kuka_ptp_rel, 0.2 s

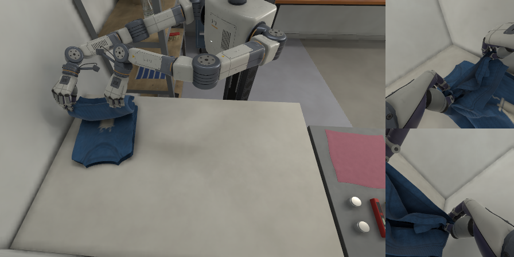R joints 80 20 -57 28 101 -46 -60, 847 -209 984, 40 15 -90, 63 67 39, 1, tips 19 40 125, 21 57 127, 4 54 127, -13 48 122, -27 49 109. L joints 96 -3 -93 62 58 -81 104, 685 -94 999, 13 -23 -96, -85 -52 1, 1, tips 14 -42 122, 16 -59 125, 4 -57 125, -13 -52 122, -28 -54 109. Torso joints 650. Base. Camera 778 566 1641, -34 -42 -84, -76 65 -2

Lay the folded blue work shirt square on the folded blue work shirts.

R: PTP_REL {A1 -2.74, A2 -0.38, A3 3.77, A4 0.02, A5 2.99, A6 3.02, A7 -4.05}
R: GRIP(0.0)
L: PTP_REL {A1 -1.50, A2 4.11, A3 -0.46, A4 5.61, A5 -3.74, A6 4.38, A7 3.37}
L: GRIP(0.0)
